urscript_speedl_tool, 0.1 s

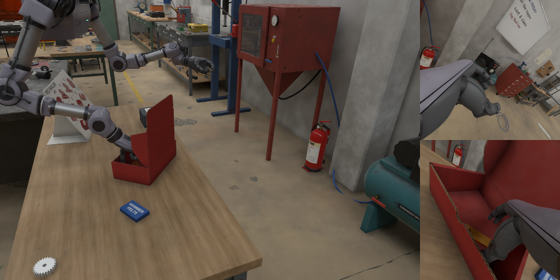R -297 624 1022, 2 100 1, 98 -3 21, 81, tips 15 -1 124, 25 95 126, 5 95 125, -11 40 66, -27 38 59. L -12 370 1566, 39 26 -88, -91 -1 -41, 44, tips 15 -17 124, 23 -76 125, 5 -76 125, -11 -40 66, -27 -38 60. Base. Camera 1447, 1 45 89, 100 -1 0

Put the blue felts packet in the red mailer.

speedl(in_tool([-0.012, -0.013, -0.159, 0.08, -0.11, -0.13]), a=5) # right
rq_move(39) # right
set_thumb([0.000, 0.000, 0.000]) # right
set_index([0.000, 0.000, 0.000]) # right
set_middle([0.000, 0.000, 0.000]) # right
set_ring([0.000, 0.000, 0.000]) # right
set_little([0.000, 0.000, 0.000]) # right
speedl(in_tool([0.000, 0.000, 0.000, 0.00, 0.00, 0.00]), a=5) # left
rq_move(139) # left
set_thumb([0.000, 0.000, 0.000]) # left
set_index([0.000, 0.000, 0.000]) # left
set_middle([0.000, 0.000, 0.000]) # left
set_ring([0.000, 0.000, 0.000]) # left
set_little([0.000, 0.000, 0.000]) # left
set_base([0.000, 0.000, 0.00])
